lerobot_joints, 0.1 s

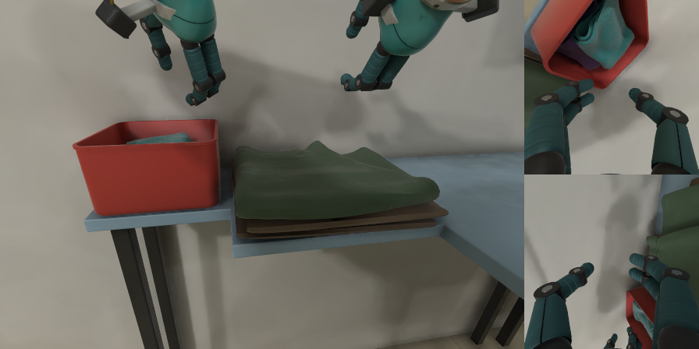R joints 75 72 -52 140 13 -86 -96, 555 -202 1005, 94 -2 -34, -34 0 -94, 50, tips 0 -34 145, 12 33 147, -12 33 146. L joints 122 44 -89 109 55 -90 -39, 582 45 975, 72 16 -68, 44 65 62, 50, tips 0 34 146, 12 -33 147, -12 -33 147. Torso joints 415. Base. Head -8 23. Camera 192 -14 981, 91 -14 -39, -15 -99 0
{"right_j1.pos": 74.7, "right_j2.pos": 72.4, "right_j3.pos": -52.1, "right_j4.pos": 140.2, "right_j5.pos": 13.4, "right_j6.pos": -86.5, "right_j7.pos": -95.5, "right_grip.pos": 40, "right_thumb_x.pos": 0.0, "right_thumb_y.pos": -34.2, "right_thumb_z.pos": 145.3, "right_index_x.pos": 11.5, "right_index_y.pos": 32.9, "right_index_z.pos": 146.5, "right_middle_x.pos": -11.5, "right_middle_y.pos": 32.8, "right_middle_z.pos": 146.5, "left_j1.pos": 121.6, "left_j2.pos": 43.5, "left_j3.pos": -88.7, "left_j4.pos": 109.3, "left_j5.pos": 54.7, "left_j6.pos": -89.7, "left_j7.pos": -38.9, "left_grip.pos": 40, "left_thumb_x.pos": 0.0, "left_thumb_y.pos": 33.9, "left_thumb_z.pos": 145.8, "left_index_x.pos": 11.5, "left_index_y.pos": -33.2, "left_index_z.pos": 146.8, "left_middle_x.pos": -11.5, "left_middle_y.pos": -33.0, "left_middle_z.pos": 146.7, "t1.pos": 414.6, "forward.pos": 0.0, "left.pos": 0.0, "turn_left.pos": 0.0, "pan.pos": -8.5, "tilt.pos": 22.8}

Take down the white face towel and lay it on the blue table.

{"right_j1.pos": 75.1, "right_j2.pos": 71.6, "right_j3.pos": -52.3, "right_j4.pos": 140.0, "right_j5.pos": 13.2, "right_j6.pos": -87.1, "right_j7.pos": -95.7, "right_grip.pos": 40, "right_thumb_x.pos": 0.0, "right_thumb_y.pos": -34.3, "right_thumb_z.pos": 145.3, "right_index_x.pos": 11.5, "right_index_y.pos": 33.0, "right_index_z.pos": 146.4, "right_middle_x.pos": -11.5, "right_middle_y.pos": 33.4, "right_middle_z.pos": 146.4, "left_j1.pos": 122.9, "left_j2.pos": 42.9, "left_j3.pos": -91.2, "left_j4.pos": 112.2, "left_j5.pos": 50.7, "left_j6.pos": -90.6, "left_j7.pos": -41.4, "left_grip.pos": 40, "left_thumb_x.pos": 0.0, "left_thumb_y.pos": 34.0, "left_thumb_z.pos": 145.8, "left_index_x.pos": 11.5, "left_index_y.pos": -33.3, "left_index_z.pos": 146.7, "left_middle_x.pos": -11.5, "left_middle_y.pos": -33.1, "left_middle_z.pos": 146.6, "t1.pos": 414.6, "forward.pos": 0.0, "left.pos": 0.0, "turn_left.pos": 0.0, "pan.pos": -8.5, "tilt.pos": 22.8}
